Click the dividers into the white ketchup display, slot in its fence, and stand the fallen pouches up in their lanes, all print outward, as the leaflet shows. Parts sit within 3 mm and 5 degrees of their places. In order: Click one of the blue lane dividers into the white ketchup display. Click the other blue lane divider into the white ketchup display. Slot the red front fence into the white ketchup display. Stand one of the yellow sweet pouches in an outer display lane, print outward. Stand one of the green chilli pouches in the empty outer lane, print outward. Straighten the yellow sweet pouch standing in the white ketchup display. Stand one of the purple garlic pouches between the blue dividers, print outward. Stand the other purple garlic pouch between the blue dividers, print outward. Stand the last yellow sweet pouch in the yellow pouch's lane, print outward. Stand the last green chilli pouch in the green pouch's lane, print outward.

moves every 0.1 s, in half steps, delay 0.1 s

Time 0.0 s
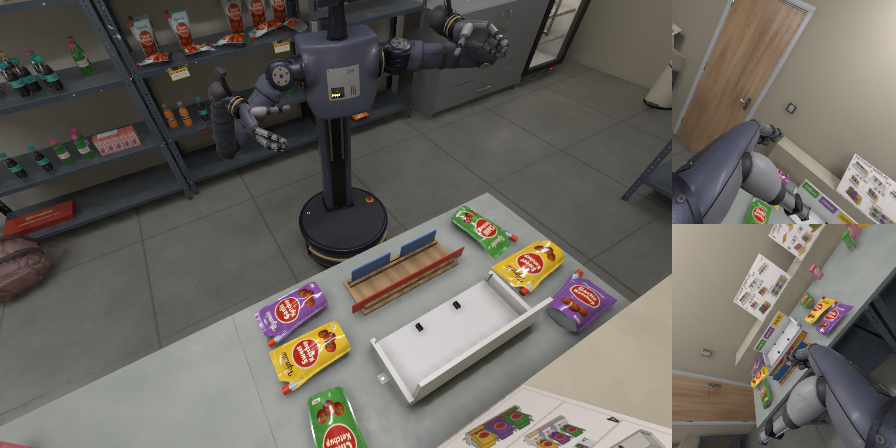C549 R455620450599511501497535407096t515488623i521606624m504606625r487607622l472604602e385676507 L590589484485526404404518520096t515512623i521394624m504394625r487393622l472396602e630626569

hold
R500494500 L500494500
R500482500e500482500 L500482500e500482500
R500468500e501466503 L500466500e501464503
R499454502e500454500 L499454502e501456498
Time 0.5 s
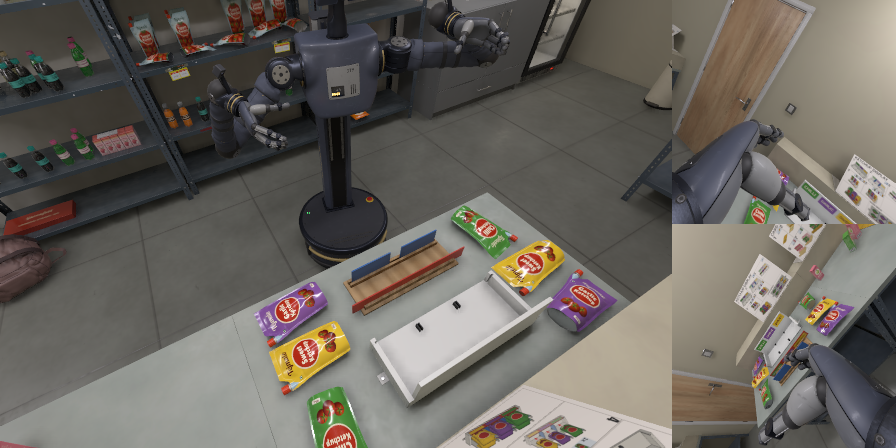C549 R455617450599511501497535407096t515488623i521606624m504606625r487607622l472604602e384674506 L591586484485526404404518520096t515512623i521394624m504394625r487393622l472396602e630625569

R501446503e497448493 L499446502e499456490
R500448500e497450493 L500450500e498456492
R499456497e498456499 L501458498e499458497
R500460500e500460500 L500460500e500458500
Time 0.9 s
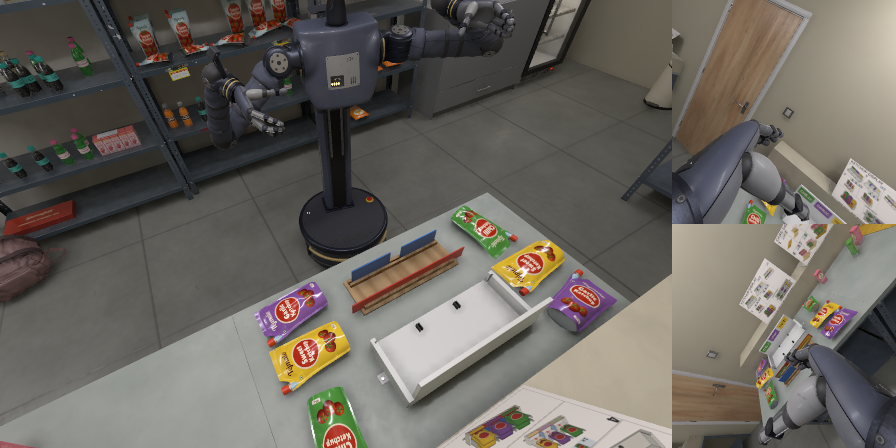C549 R455606450599511501497535407096t515488623i521606624m504606625r487607622l472604602e384664506 L590575484485526404404518520096t515512623i521394624m504394625r487393622l472396602e630615567

R501462503e502462501 L499460502e501460503
R499466502e504466505 L501466503e500462507
R500478500e506476509 L500478500e500466514
hold
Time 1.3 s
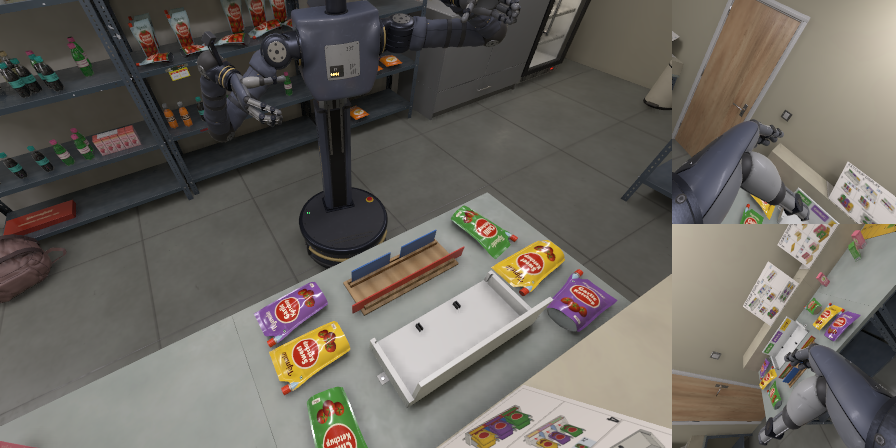C549 R454598450599511501497535407096t515488623i521606624m504606625r487607622l472604602e384655506 L590567484485526404404518520096t515512623i521394624m504394625r487393622l472396602e630606568

hold
hold
hold
hold
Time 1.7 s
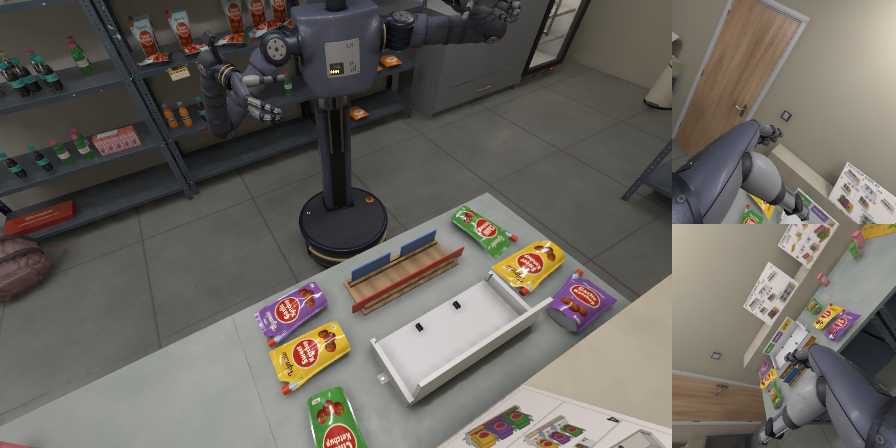C549 R455598450599511501497535407096t515488623i521606624m504606625r487607622l472604602e385654507 L590567484485526404404518520096t515512623i521394624m504394625r487393622l472396602e630604569

B502500498
B510500488
B521499472
R498502492 B533499456
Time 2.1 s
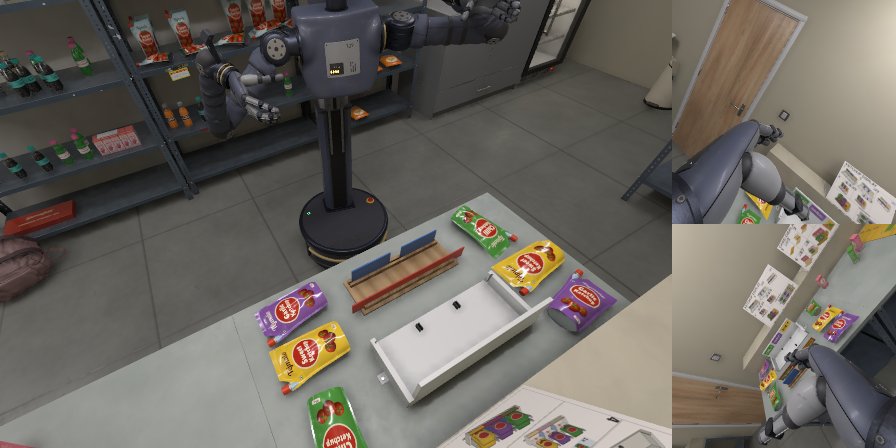C549 R452597449599511498494535406096t515488623i521606624m504606625r487607622l472604602e384654507 L589566481483525405404518522096t515512623i521394624m504394625r487393622l472396602e630604566

L497504483 B544498445
R497504491 B551497436
B555497430
B555497431
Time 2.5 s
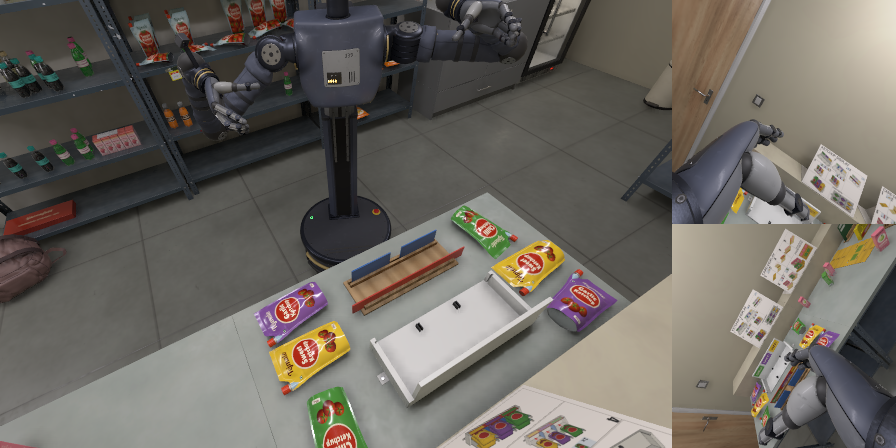C549 R434598437597511481478535409096t515488623i521606624m504606625r487607622l472604602e378654507 L574567443467526409409518538096t515512623i521394624m504394625r487393622l472396602e630604526

B552497434
B546497441
B538498453
B527499468
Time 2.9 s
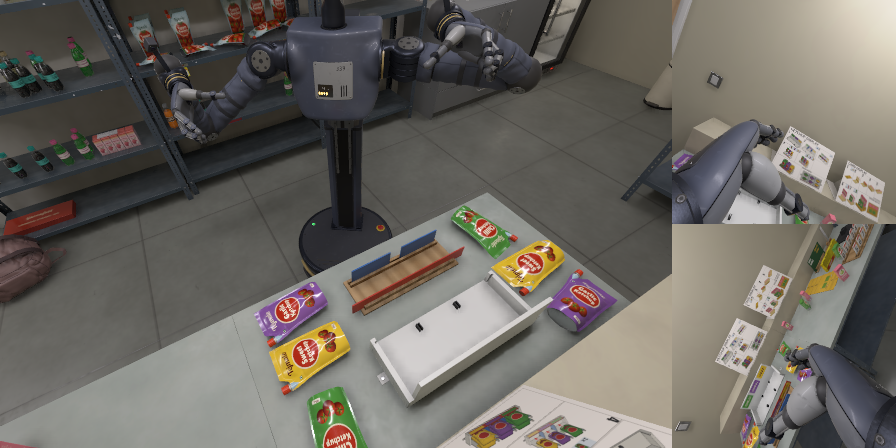C549 R412598428592511463461536415096t515488623i521606624m504606625r487607622l472604602e370654508 L551567407450526417418518555096t515512623i521394624m504394625r487393622l472396602e621604476

B514499484
R507496507 L507496512 B505500499
B506500513
L506498506 B512500527
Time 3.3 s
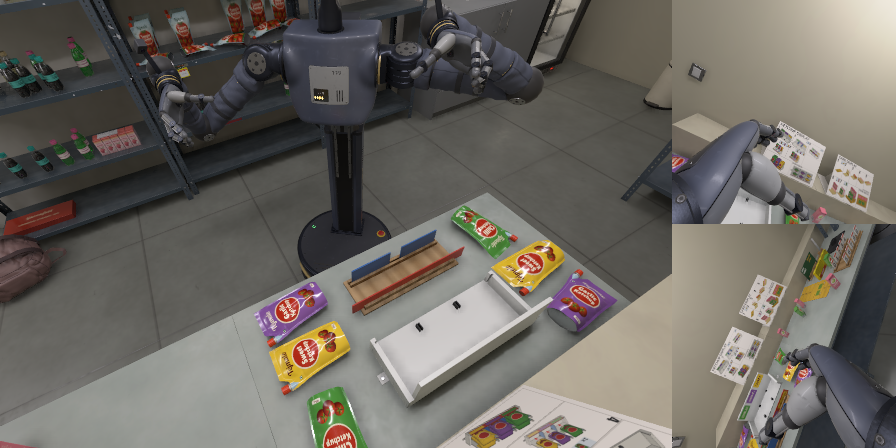C549 R408598426591511460458535416096t515488623i521606624m504606625r487607622l472604602e368654507 L546567401447526419420518558096t515512623i521394624m504394625r487393622l472396602e617604461

B519500539
R500504486 L502506487 B526501551
B531501561
B534502568
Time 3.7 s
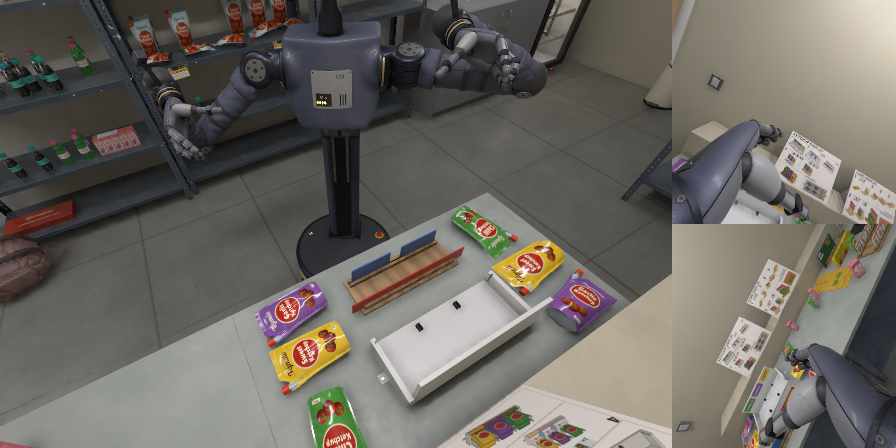C549 R420598407595511471469536412096t515488623i521606624m504606625r487607622l472604602e370654487 L560567399458526413414518547096t515512623i521394624m504394625r487393622l472396602e622604468

R503498502 B537502573
L503498502 B539502576
B540503577
B539503577
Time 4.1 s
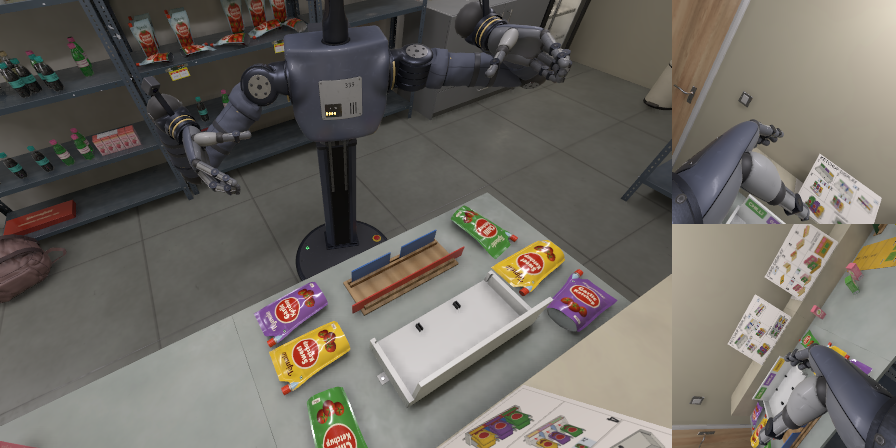C549 R447598378599511492489535407096t515488623i521606624m504606625r487607622l472604602e380654446 L585567401477526406406518528096t515512623i521394624m504394625r487393622l472396602e631604482

B537502572
B533502564
B529502558
B524501548
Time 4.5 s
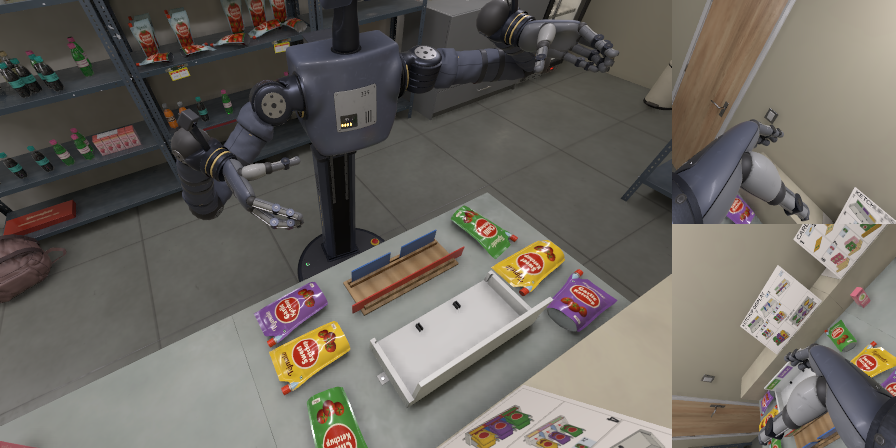C549 R478598357598511513509535407096t515488623i521606624m504606625r487607622l472604602e398654408 L608567408498526403402518507096t515512623i521394624m504394625r487393622l472396602e636604497

B518501535
B512501523
R495498504 L494498501
L494498501
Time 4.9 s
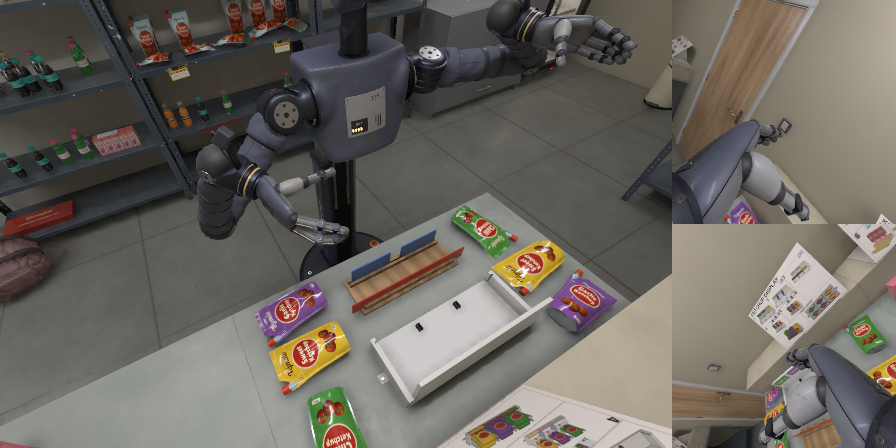C549 R493598349597511523518536408096t515488623i521606624m504606625r487607622l472604602e411654390 L618567413507526404402518498096t515512623i521394624m504394625r487393622l472396602e637604506

R493500503
hold
hold
hold
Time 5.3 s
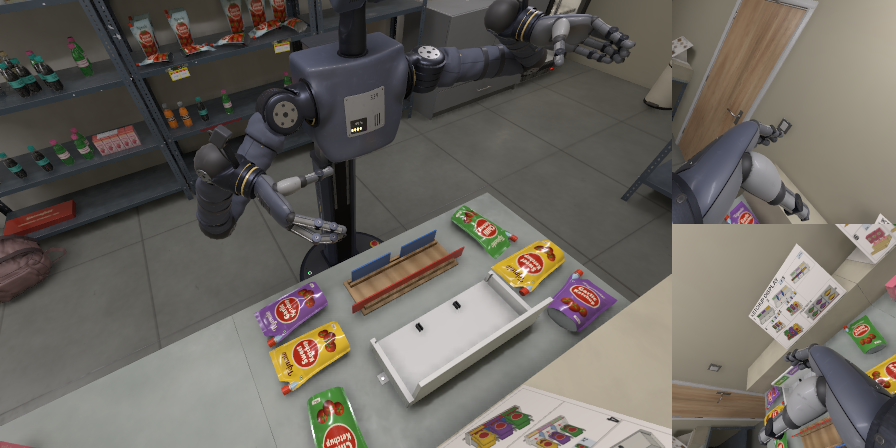C549 R492598350597511522517535408096t515488623i521606624m504606625r487607622l472604602e411654390 L617567413507526404402518498096t515512623i521394624m504394625r487393622l472396602e637604505

hold
R499498502
hold
hold
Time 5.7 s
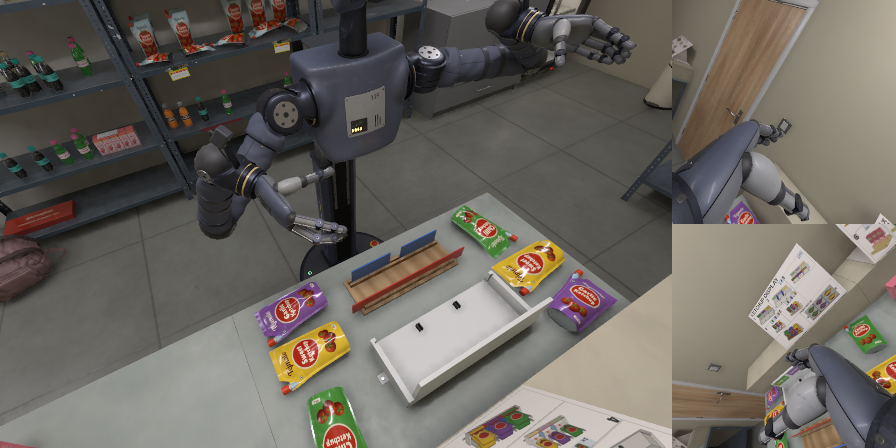C549 R492598350597511522517535408096t515488623i521606624m504606625r487607622l472604602e411654390 L617567413507526404402518498096t515512623i521394624m504394625r487393622l472396602e637604505

R503510499513502494500t500503501i500497501m500497500r500497500l500498501 L500508488504506501500t500497501i500503501m500503500r500503500l500502501 B500500500
R506522502528504490500t500511501i500489501m500488500r500488500l500491504 L499520476509512501500t500489501i500511501m500512500r500512500l500509504
R507536504545506482500t500512501i500489501m500488500r500488500 L495536463513520502500t500488501i500511501m500512500r500512500
R508546505559508476500t500512500i500488500m500488500r500489500 L490548453516526501500t500488500i500512500m500512500r500512500
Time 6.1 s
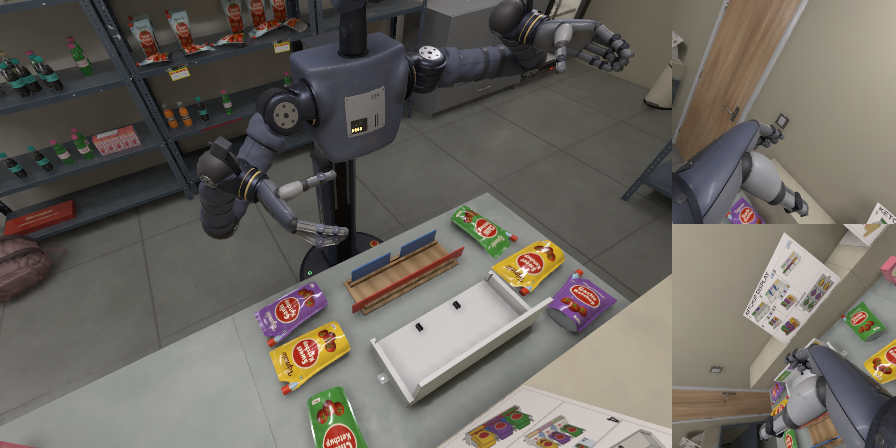C549 R493601350598503521517547414089t515495625i521598626m504599625r488599622l472599605e412656392 L617570409500530405402518505088t515505625i521402626m504401625r488401622l472401605e637605505

R510552507567510474500t500511500i500489500m500488500r500488500l501493503 L485562450517530499500t500489500i500511500m500512500r500512500l501507503
R512552508570512474500t500512500i500489500m500488500r500488500l501486503 L478574450518534498500t500488500i500511500m500512500r500512500l501514503
R513552509570512474500t500513500i500489500m500488500r500488500l501480503 L472582455515534495500t500487500i500511500m500512500r500512500l501520503
R512552510568510473500t500512500i500489500m500488500r500488500l500485501e530544553 L466588461512532496500t500488500i500511500m500512500r500512500l500515501
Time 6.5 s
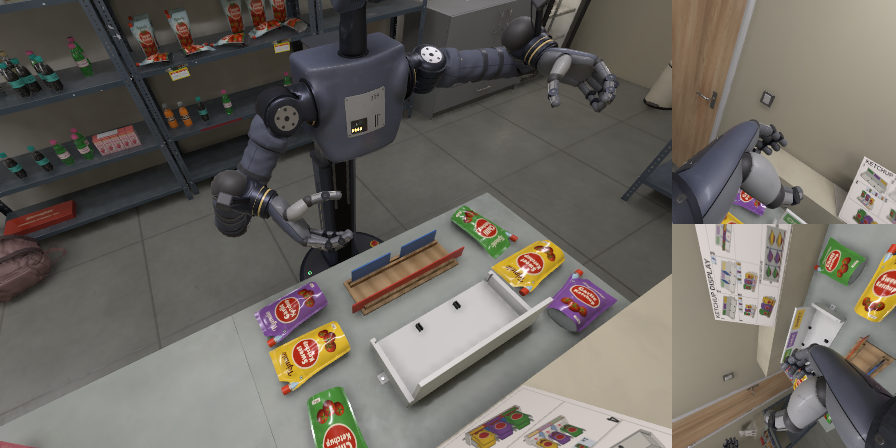C549 R495611351597475508525580445060t515509624i521584626m504584625r488584622l473586609e416666401 L612585398479542412406516530060t515491625i521416626m504416625r488416622l473414609e636608507

R512552510568510473500t500510500i500488500m500488500r500488500l500489500 L461592465510530495500t500490500i500512500m500512500r500512500l500511500
R512552510570510474500t500509500i500488500m500488500r500488500l500497500 L459594468510530495500t500491500i500512500m500512500r500512500l500504500
R512552510570512474500t500509500i500494500m500495500r500495500l500496500 L456594476509530494500t500491500i500506500m500505500r500505500l500504500
R513550513570512474500t500503500i500495500m500496500r500496500l500497500 L455594480507528493500t500497500i500505500m500504500r500504500l500503500
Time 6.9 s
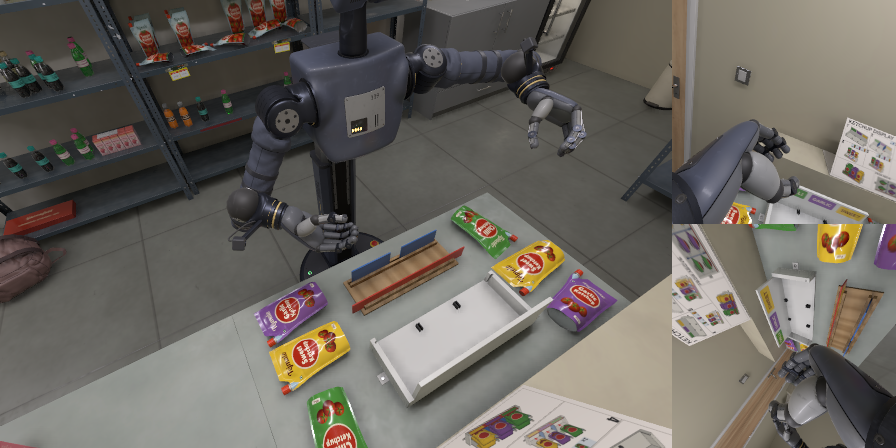C549 R497622352589459482540591488033t515522624i521570626m504570625r488570622l473573609e422674413 L603605391462550422416516552033t515478625i521430626m504431625r488430622l473427609e636612509

R512546515570512474500t500504500m500498500 L452592485506526494500t500496500e497520493
R512546515570512474500t500502499i500496499l500498500 L449592490506524494500t500496499i500504499m500503499
R513546513570512474500t501508498i500495499m500497499e533520555 L448592495504524493500t500498500i500501500m500501500
R513544513570512477500t500501500i500501500m500499500e533518552 L445590500504524493500
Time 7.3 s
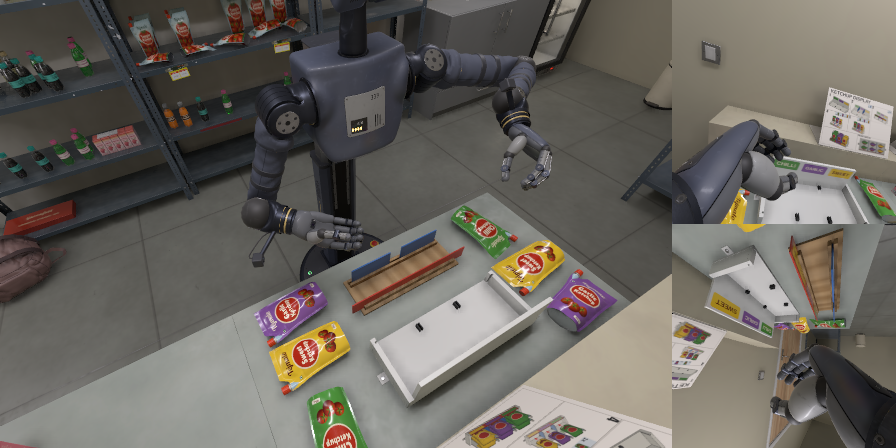C549 R500632354578460452558576529025t515526624i521566625m504567625r488568622l473570609e427680427 L592625389450555433428517568024t515473624i521434625m504433625r488433622l473430609e635617508

R513542516570512477500e529512550 L445588504505520492500i500499500
R513540516570512477500m500501500e507504548 L442588508504520491500
R512540515570514477500i500501500m500501500e491498542 L437586512503518492500
R510538514570514477500e480494537 L438584514504516491500
